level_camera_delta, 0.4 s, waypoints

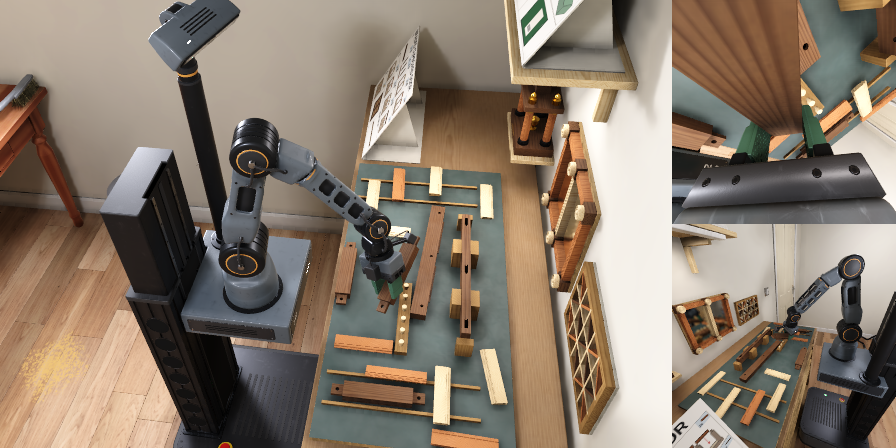R 92 1215 951, 22 93 -29, 73 -35 -58, 40. Base. Camera 1322, -2 72 70, 100 3 0

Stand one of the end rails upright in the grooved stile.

R577464456537547439491 B500500500
